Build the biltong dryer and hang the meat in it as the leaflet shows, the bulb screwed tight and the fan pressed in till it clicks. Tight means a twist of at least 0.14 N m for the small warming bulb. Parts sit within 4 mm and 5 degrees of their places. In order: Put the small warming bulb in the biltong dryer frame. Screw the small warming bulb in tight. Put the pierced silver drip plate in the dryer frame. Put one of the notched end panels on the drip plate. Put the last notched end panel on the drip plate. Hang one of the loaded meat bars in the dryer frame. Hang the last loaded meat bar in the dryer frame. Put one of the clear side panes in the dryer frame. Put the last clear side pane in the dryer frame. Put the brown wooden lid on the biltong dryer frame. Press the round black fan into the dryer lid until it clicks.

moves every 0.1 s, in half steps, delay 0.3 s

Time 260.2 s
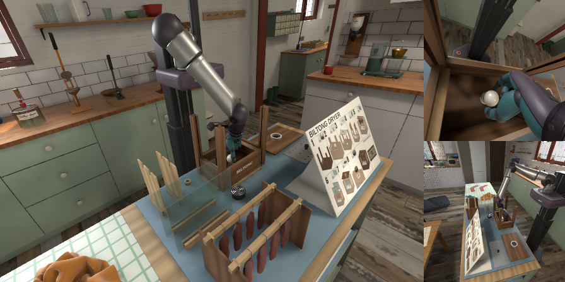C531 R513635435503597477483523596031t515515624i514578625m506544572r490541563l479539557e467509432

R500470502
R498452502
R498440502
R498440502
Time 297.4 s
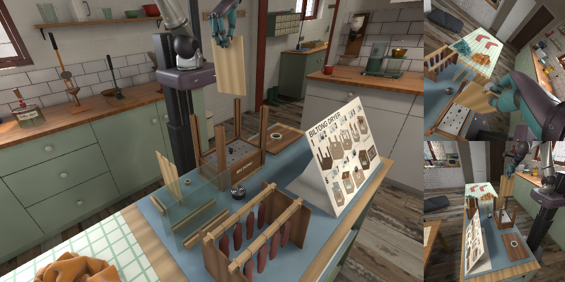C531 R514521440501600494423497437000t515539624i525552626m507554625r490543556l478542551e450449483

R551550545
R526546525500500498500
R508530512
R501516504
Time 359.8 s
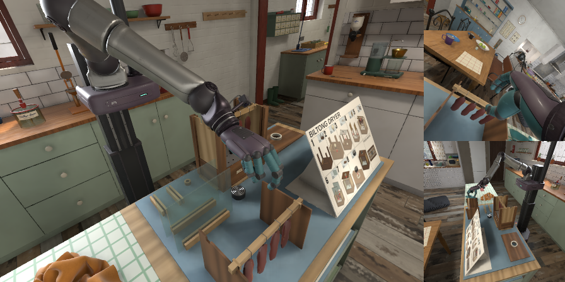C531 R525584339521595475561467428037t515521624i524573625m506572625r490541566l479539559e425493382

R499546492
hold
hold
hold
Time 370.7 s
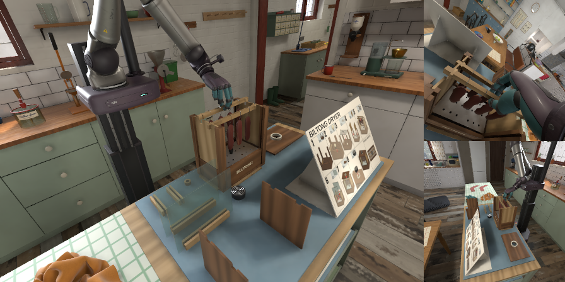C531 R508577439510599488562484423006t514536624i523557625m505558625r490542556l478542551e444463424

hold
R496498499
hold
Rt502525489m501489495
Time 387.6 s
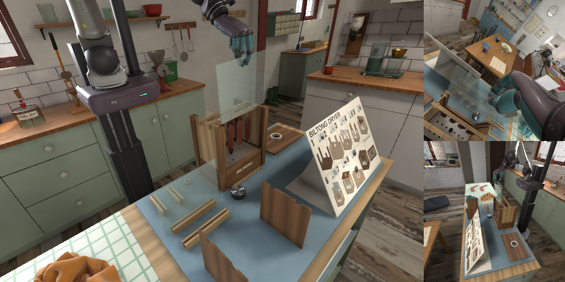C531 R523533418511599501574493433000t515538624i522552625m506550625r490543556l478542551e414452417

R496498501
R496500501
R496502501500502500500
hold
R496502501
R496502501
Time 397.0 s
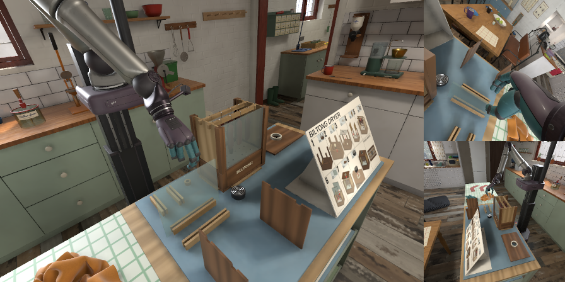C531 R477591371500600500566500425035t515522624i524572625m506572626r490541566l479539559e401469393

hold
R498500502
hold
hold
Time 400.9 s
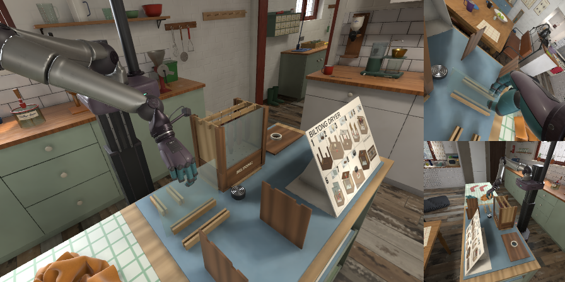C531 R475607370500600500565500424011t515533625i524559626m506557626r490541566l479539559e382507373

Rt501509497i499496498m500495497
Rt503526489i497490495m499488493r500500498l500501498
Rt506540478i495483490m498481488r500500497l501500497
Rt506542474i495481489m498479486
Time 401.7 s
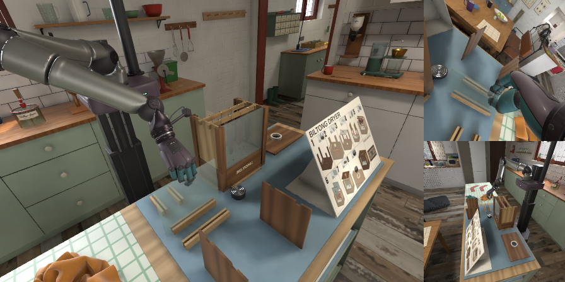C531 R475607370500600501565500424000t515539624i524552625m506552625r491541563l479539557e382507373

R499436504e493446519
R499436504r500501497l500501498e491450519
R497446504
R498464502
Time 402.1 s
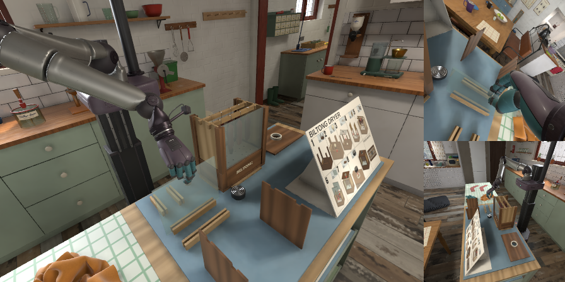C531 R475604370500600500565500424000t515539624i524553625m506553625r490540560l479539554e382504374

R498480502i495479489r499501499l500501499
hold
hold
Rr500501499l500501499
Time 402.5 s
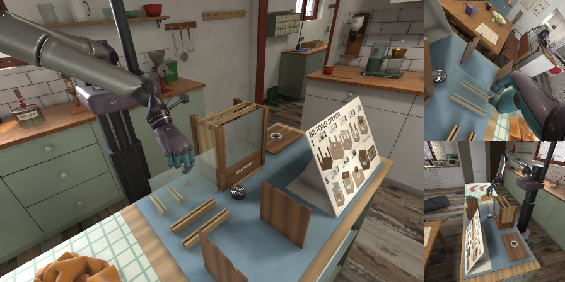C531 R475595370500600500565500424000t515539624i524553625m506552625r491541557l479540552e380497377

hold
hold
Re489526494
Re474552487
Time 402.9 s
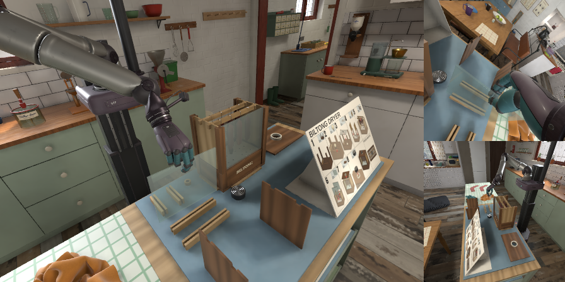C531 R475594370500600501565500424000t515539624i522553625m506552625r490542557l478542552e380496377

Re464576484
Re462586485
Re466584488
hold
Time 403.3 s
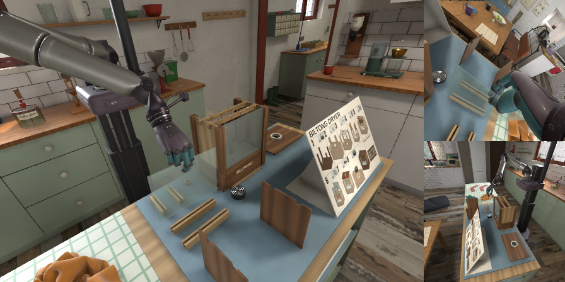C531 R475594370500600501565500424000t515539624i522553625m506552625r490543556l478542551e378499376

hold
hold
Rt505539476r500501500
hold
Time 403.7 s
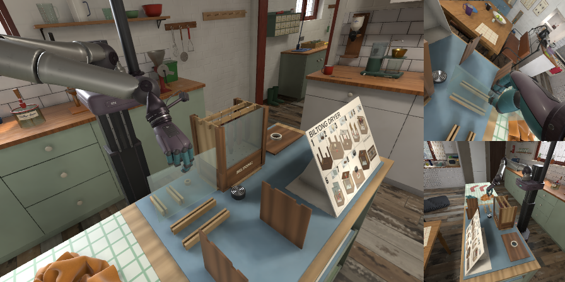C531 R475594370500600501565500424000t515539623i522553625m506552625r490543556l478542551e373511374

hold
R499482504
R499466504e495480505
R497436504e492464511
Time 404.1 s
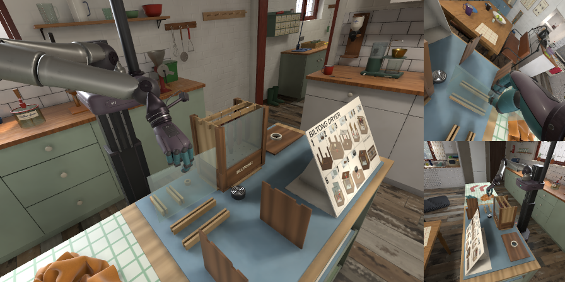C531 R475594370500600500565500424000t515539623i522553625m506552625r490543556l478542551e372512374

R495412503e485446518
R491386503e479428527
R487368504e472416536
R484356509e467416541
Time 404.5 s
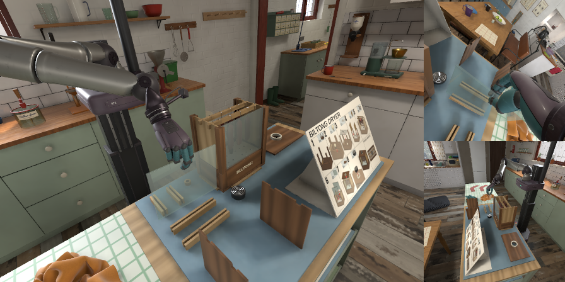C531 R475592370500600500565500424000t515539623i522553625m506552625r490543556l478542551e372510375

R481352515e464422545
R478352521e466430547
R475354528
R477358541
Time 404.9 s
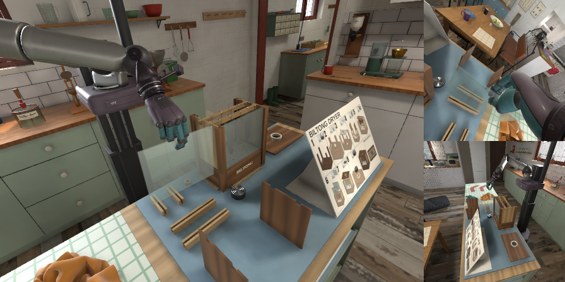C531 R473572370500600500565500424000t515539623i522553625m506552625r490543556l478542551e367498379

R482364556
R493376578
R506392596500498498500
R521416613501498496500t504539477i496479489
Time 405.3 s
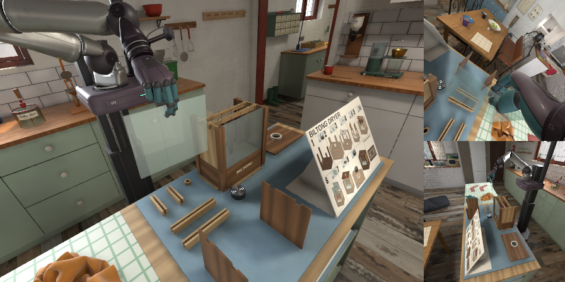C531 R470549374501600500565500424000t515539623i522553625m506552625r490543556l478542551e361487387

R535438626501496494500
R548458632501496492500
R556470633501496492500
R562482634501496492500
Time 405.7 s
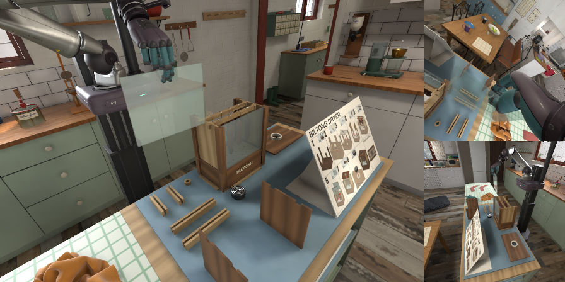C531 R470531387501600500566499425000t515539623i523553625m506552625r490543556l478542551e361478393

R566488635501496492500
R568496634
R569500632
R569502632
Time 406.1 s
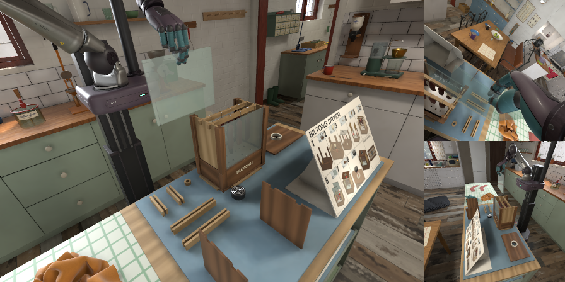C531 R479526407505600500567497426000t515539624i524553625m506552625r490543556l478542551e372469396

R567508629
R557516617
R546526599
R529532568
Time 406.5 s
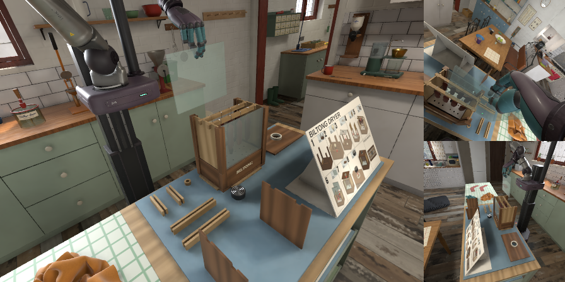C531 R490526428507600501568496427000t515539624i524553625m506552625r490543556l478542551e389459403

R514534539
R503524517
hold
hold
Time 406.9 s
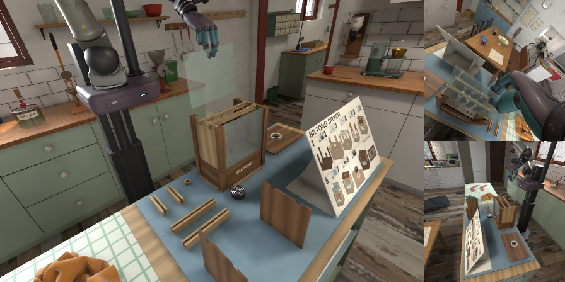C531 R498530445507600501568496427000t515539624i524553625m506552625r490543556l478542551e405453413

hold
hold
R496498499
hold
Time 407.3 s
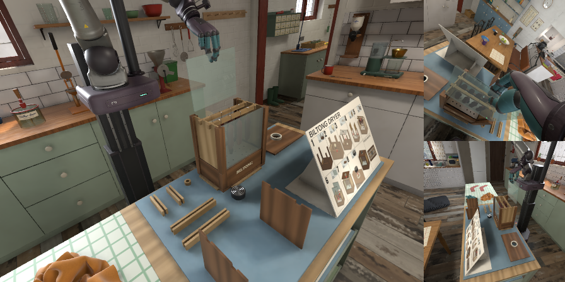C531 R499533446507600501568496427000t515539624i524553625m506552625r490543556l478542551e408453414

hold
hold
hold
R494496499
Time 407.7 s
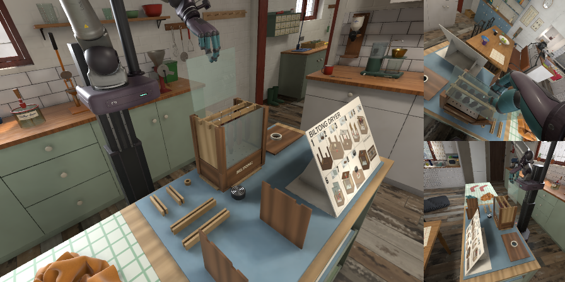C531 R499533447507600501568496427000t515539624i524553625m506552625r490543556l478542551e408453414

hold
hold
hold
hold
hold
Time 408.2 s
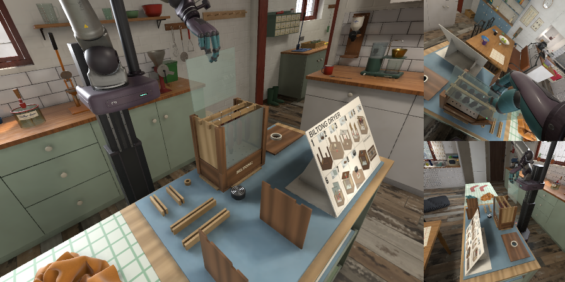C531 R499533446508600501568496427000t515539624i524553625m506552625r490543556l478542551e408453414

R498498500
R498500500498500498500
hold
R498500502
R498500502498500498500
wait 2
R496498499
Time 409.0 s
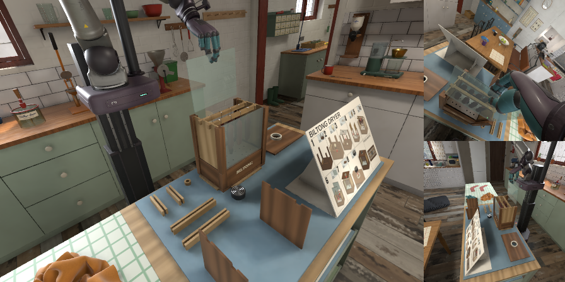C531 R499534446508600500568495427000t515539624i524553625m506552625r490543556l478542551e408452414

hold
hold
hold
hold
hold
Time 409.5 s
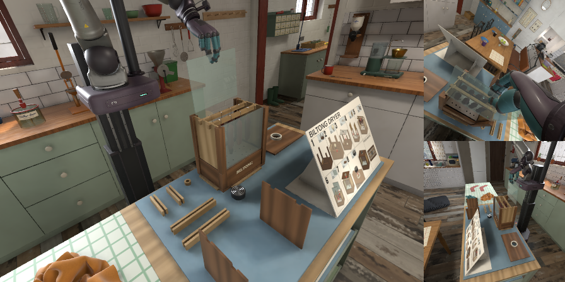C531 R500534446509600500568494427000t515539624i524553625m506552625r490543556l478542551e408452415

hold
R496498501
R496500501
hold
R496502501500498500500
R496502499
R496502499t503538478i495480490m498477486
R496502499
R496504501
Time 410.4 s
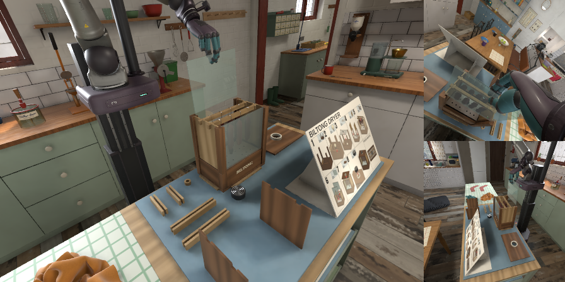C531 R500535446509600500568494427000t515539624i524553625m506552625r490543556l478542551e408452415

R496506501
R496506501
hold
hold
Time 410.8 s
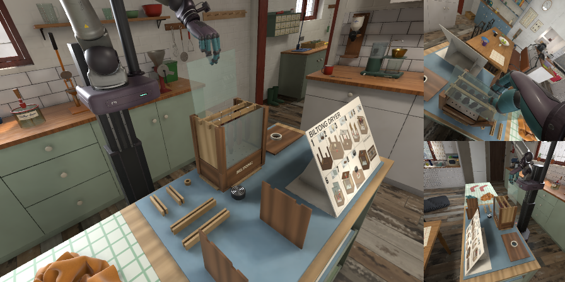C531 R500535446509600500569494427000t515539624i524553625m506552626r490543556l478542551e409453414

hold
hold
hold
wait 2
R494498497
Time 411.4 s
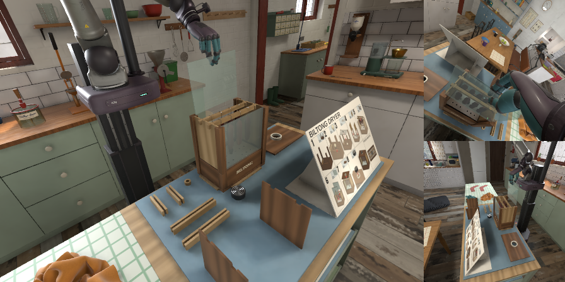C531 R500536447509600500569494428000t515539624i524553625m506552626r490543556l478542551e409453415

R494494497m498477485
R494490499e493494507
R496486499
R496484501
R498484502
hold
R496494499
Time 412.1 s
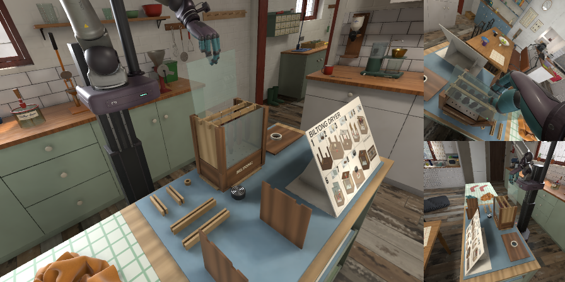C531 R499535446509600500569494427000t515539624i524553625m506552626r490543556l478542551e408452415

R496498499
R496500499498500498500
R496502499
hold
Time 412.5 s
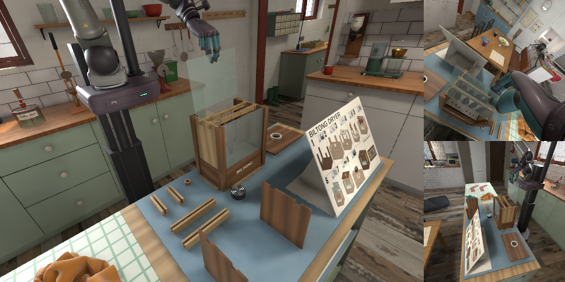C531 R500534446509600500569494427000t515539624i524553625m506552626r490543556l478542551e407452415

R494502499
hold
R494500499
hold
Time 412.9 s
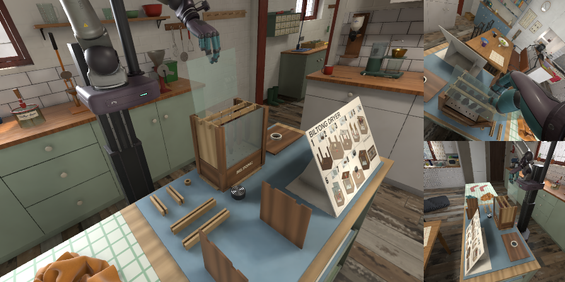C531 R500534446509600499569493428000t515539624i524553625m506552626r490543556l478542551e408452416

hold
Rm498477484
hold
hold
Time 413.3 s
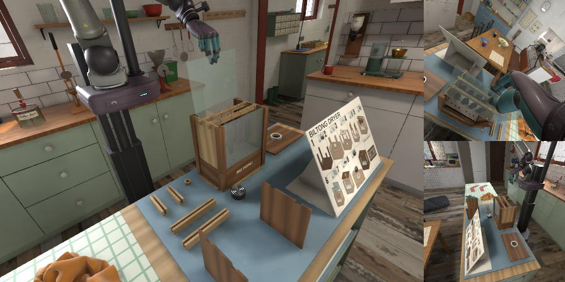C531 R499535446509600499569493428000t515539624i524553625m506552626r490543556l478542551e407452416

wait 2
R496498501
R496498501500498500500
R496500499
hold
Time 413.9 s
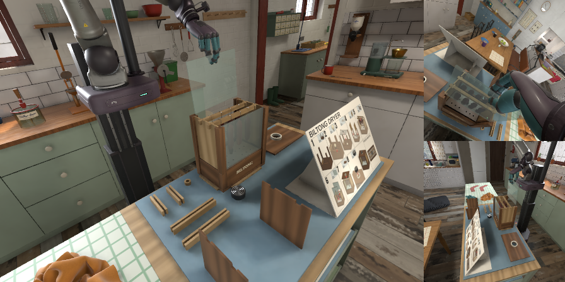C531 R499535446509600499569493428000t515539624i524553625m506552625r490543556l478542551e408452416

R496500499
R496500499
R496502501
R496502501
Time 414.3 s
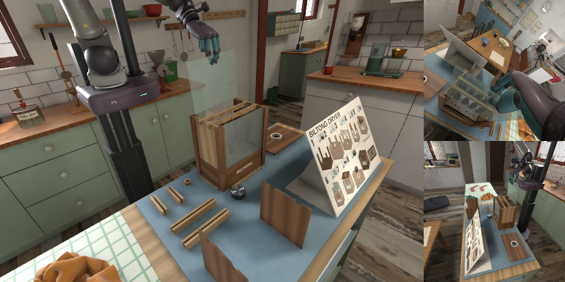C531 R499535446509600499569493428000t515539624i524553625m506552625r490543556l478542551e408452415

R496504501
hold
hold
hold
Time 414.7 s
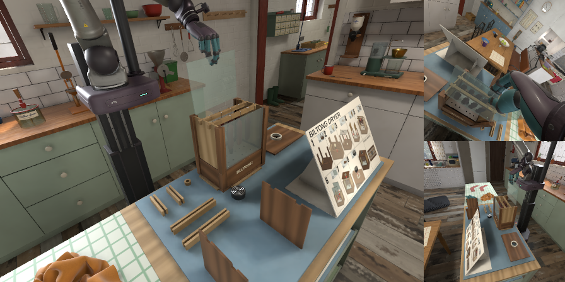C531 R499536446509600499569493428000t515539624i524553625m506552625r490543556l478542551e408452415

hold
hold
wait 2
R496498499498500500500
hold
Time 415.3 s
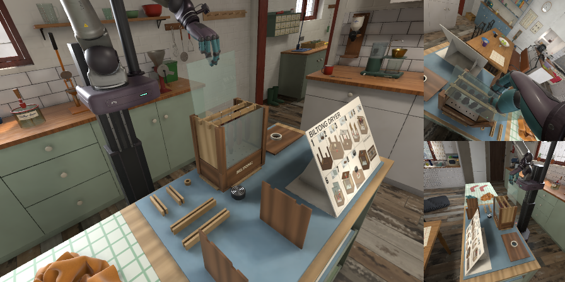C531 R499536446509600499569493428000t515539624i524553625m506552625r490543556l478542551e408452415

R496500499498500502500
R496502499
R496502499
R496502499
hold
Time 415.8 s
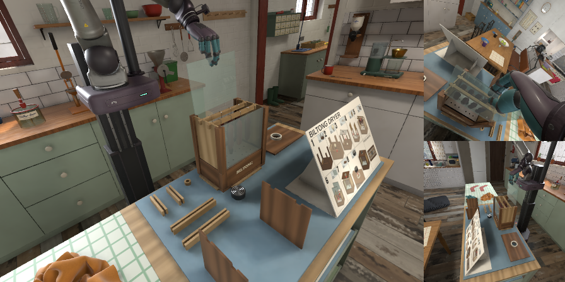C531 R499537446509600498569493428000t515539624i524553625m506552625r490543556l478542551e408452416

R496502501
R496502501
R496504501
Rt503538479i495481490m498476483
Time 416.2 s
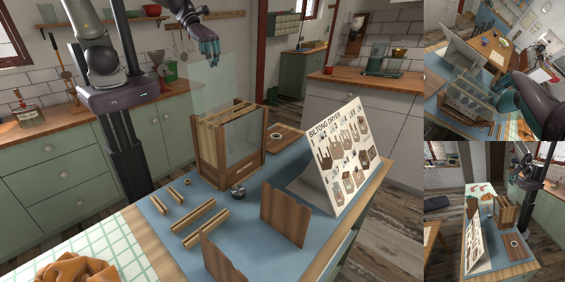C531 R499537446508600498569493428000t515539624i524553625m506552625r490543556l478542551e409452416

R496502499
hold
hold
Rt503539478i494483491
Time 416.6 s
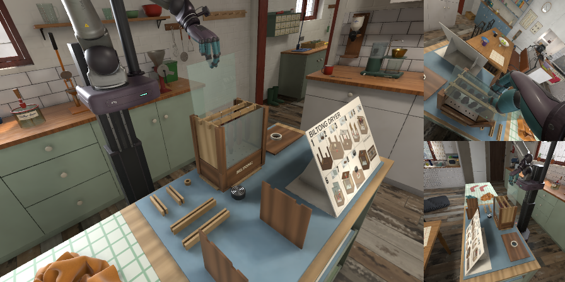C531 R499538446508600498569493428000t515539624i524553625m506552625r490543556l478542551e410452416

hold
hold
Ri492486493m498478484
hold
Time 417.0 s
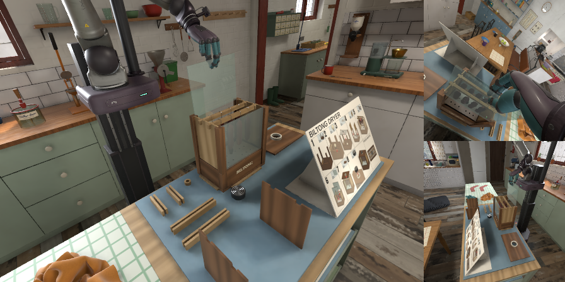C531 R499538446508600498569493428000t515538624i527552625m506551625r490543556l478542551e410452416

Ri493484492
Rt504538478i498477487m498477483
Ri497478488
Rt502540477i493486493m498478484
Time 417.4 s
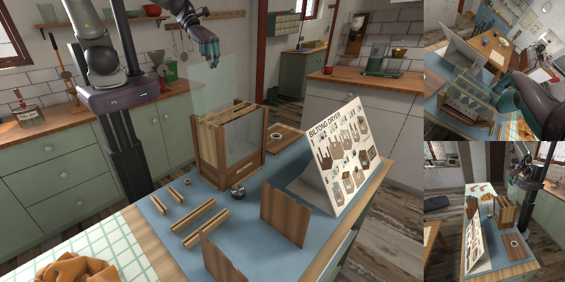C531 R499538446508600498569493428000t514539624i519553625m506552625r490543556l478542551e410452416

Ri494484492
Ri495482491
hold
Ri493485492
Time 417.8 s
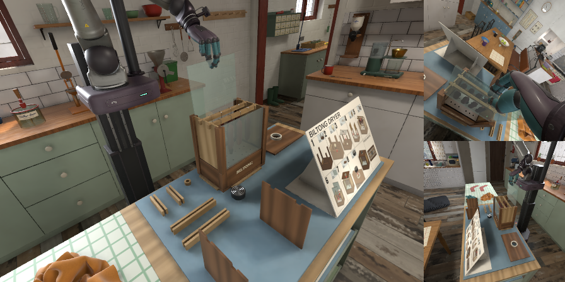C531 R499538446508600498569493428000t515538624i524552625m506551625r490543556l478542551e410452416

Rt503539478i495482491
hold
Ri493484492
R496498501498500502500i496481490
